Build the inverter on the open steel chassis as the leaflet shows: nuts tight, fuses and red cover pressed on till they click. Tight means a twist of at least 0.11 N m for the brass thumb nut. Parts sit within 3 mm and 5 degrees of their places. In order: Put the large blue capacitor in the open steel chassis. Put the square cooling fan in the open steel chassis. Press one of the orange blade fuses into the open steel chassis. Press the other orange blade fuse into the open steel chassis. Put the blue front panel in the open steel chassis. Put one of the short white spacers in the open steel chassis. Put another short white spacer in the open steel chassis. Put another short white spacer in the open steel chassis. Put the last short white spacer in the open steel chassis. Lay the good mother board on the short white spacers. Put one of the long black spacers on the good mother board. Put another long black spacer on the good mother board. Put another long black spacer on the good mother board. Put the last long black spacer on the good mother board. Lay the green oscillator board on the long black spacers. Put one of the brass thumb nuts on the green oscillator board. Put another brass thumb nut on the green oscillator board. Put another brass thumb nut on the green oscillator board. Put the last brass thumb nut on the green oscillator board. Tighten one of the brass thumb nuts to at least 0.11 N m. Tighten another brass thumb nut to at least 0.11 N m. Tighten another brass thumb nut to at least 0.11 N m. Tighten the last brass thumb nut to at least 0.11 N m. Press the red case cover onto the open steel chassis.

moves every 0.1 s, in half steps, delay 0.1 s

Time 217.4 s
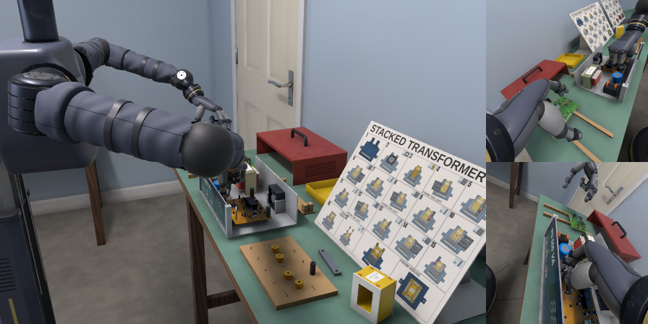C521 R485626526491599511510490599003t515536624i524555626m506553626r490542559l478541553e484557421 L471606598502592460405514527086t515504624i524403625m506403625r490460566l478461559e373543638

Rt500498500i500502500m500502500
R500500500t500497500i500504500m500503500
Rt500496500i500505500m500505500
Ri500505500m500507500r500499503l501499502
Rt500499500r501498503l501498503
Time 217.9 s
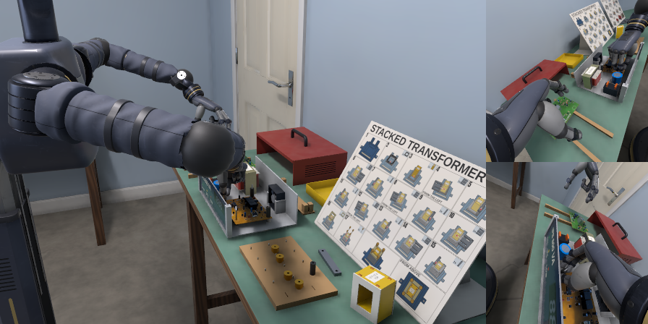C521 R485626526490599511508490599011t515532625i524559626m506557626r490542559l478541553e484556421 L471606598502592460405514527086t515504624i524403625m506403625r490460566l478461559e373543638

Ri500501500r501498504l500499502
R500496500t500498500i500502500m500503500r500499503l500500502 Lt500494500i500504500m500504500
R500476498t500496500i500504500m500504500l500500502 Lt500486500i500512500m500512500
R504456491r500500502e501468488 Lt500486500i500512500m500512500
R521446464499498498500l500500502e492462463 Lt500487500i500511500m500512500
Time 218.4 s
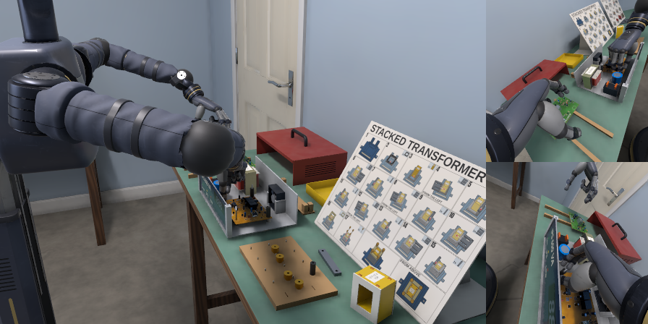C521 R485624526490599511508490599020t515529625i524564626m506564626r490539564l478540557e484555421 L471606598502592460405514527074t515497624i524408626m506408625r490460566l478461559e373543638

R543448432497496497500e480472440 Lt500488500i500512500m500512500
R559468407497494497500r500501501e470486429 Lt500489500i500512500m500512500
R566490395497494497500l501500501e462498425 Lt500491500i500512500m500512500
R569500391497494497500e462506435 Lt500492500i500506500m500505500
R569500391495494497500e466502446 Lt500498500i500505500m500505500
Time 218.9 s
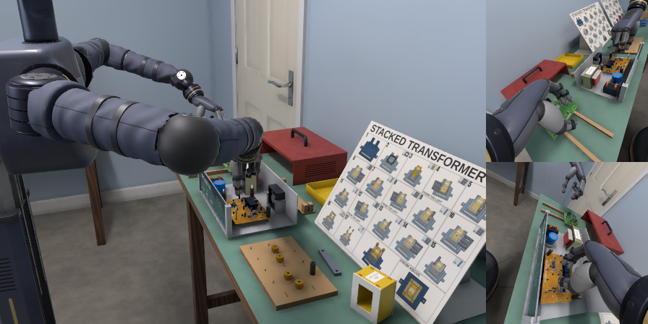C521 R497614506493599509504492600024t515527625i524566626m506566626r490540566l478539559e478549405 L471606598502592460405514527036t515479624i524428626m506428625r490460566l478461559e373543638

R569500391495494497500 Lt500498500
R569500391495492495500 Lt500498499i500503499m500503499
R570502389495492495500 Lt501489498i499507499m500506498r500500498l501499498
R570502389495494497500e484500482 Lt500499500i500501500m500501500r500499500l501500500
R569500391495494497500e490496489 Lt500494499i499503499m500503499r500500499l500500499
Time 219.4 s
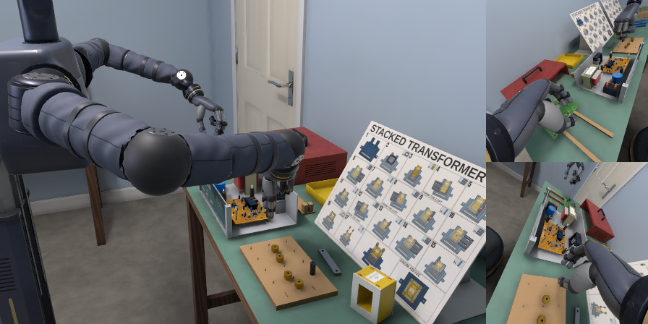C521 R516614476496600505498495600024t515527625i524566626m506566626r490540566l479539559e469551393 L471606598502592460405514527022t515472623i524435625m506434624r490460566l479461559e373544638

R569502393495494495500e499498498 Lt499505501i500496500m500497501r500500501l500500501
R563520402495494497500e504508507 Ll500500501
R553534418495496497500e511514515
R532544452
R512544482
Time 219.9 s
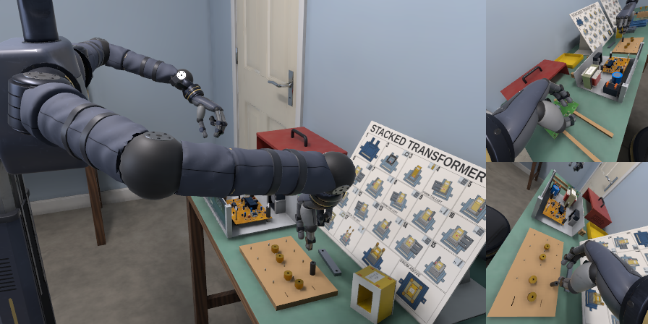C521 R533618448499600501493499600024t515527625i524566626m506566626r490540566l479539559e469553393 L471606598502592460405514527025t515473624i523433625m506433625r490460566l479461559e373543638

R500528498
hold
R500500502
hold
hold
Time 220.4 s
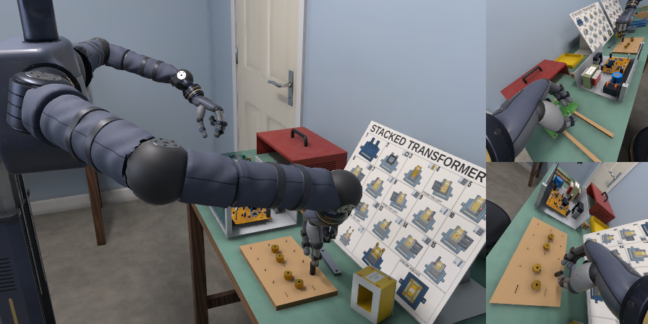C521 R535624445500600500493500600024t515527625i524566626m506566626r490540566l479539559e470555395 L471606598502592460405514527026t514474624i523433625m506433625r490460566l479461559e373543638

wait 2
R500506500t500506500i500493500m500494500
R500512500
R501516502t500506499i500493499m500494499
R501514502t500506499i500493499m500494499
R500514500t500505500i500494500m500494500
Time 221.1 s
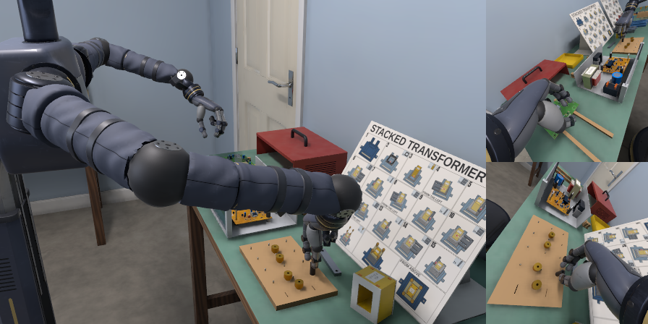C521 R535627446500600500493500600010t515534624i524558625m506560625r490540566l479539559e470556395 L471606598502592460405514527026t514474624i523433625m506433625r490460566l479461559e373543638

R498512500i500495500
R498508500t500499500i499499500m500499500
Rt501505498i499498499m500499499l500500499
Rt501508497i499498499m500498498r500500497l500500497
hold
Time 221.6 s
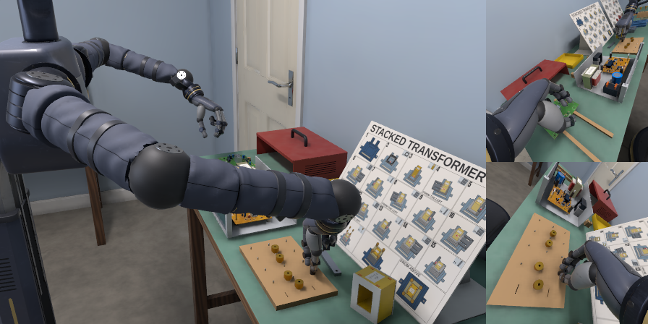C521 R535629446500600500493500600004t515536624i524554626m506555625r490540566l479539559e471558396 L471606598502592460405514527026t514474624i523433625m506433625r490460566l479461559e373543638

Rt501508498i499496499m500497499r500500497l500500497
Rt501507498r500500497l500500498
R500498500l500501498
R500490500r500500497l501501498
R500478500
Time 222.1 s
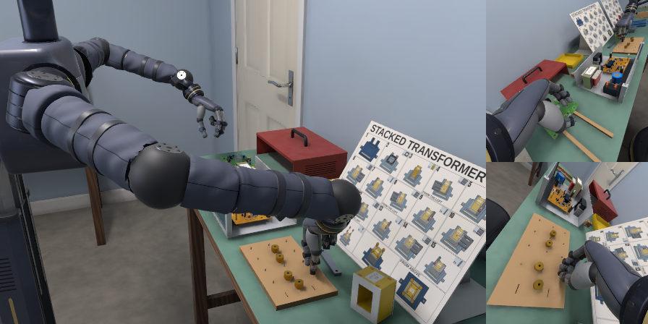C521 R535629446500600500493500600003t515537624i524554626m506555625r491540561l479540555e471557396 L471606598502592460405514527026t514474624i523433625m506433625r490460566l479461559e373543638

R497464503r500501498l500501498
R491458512
R470464540e490476483
R446472569r499501499e486478480
R431480588500498500500e493482488
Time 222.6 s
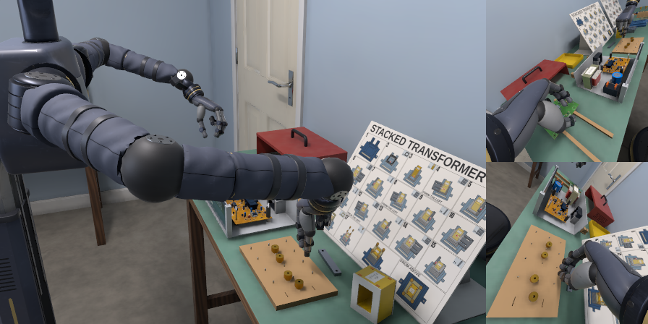C521 R531620452500600500493500600003t515537624i524554626m506555625r491541558l479541553e469553393 L471606598502592460405514527026t514474624i523433625m506433625r490460566l479461559e373543638

R426486595
R425488597
R426488595
R426490595
R426490595e524490528
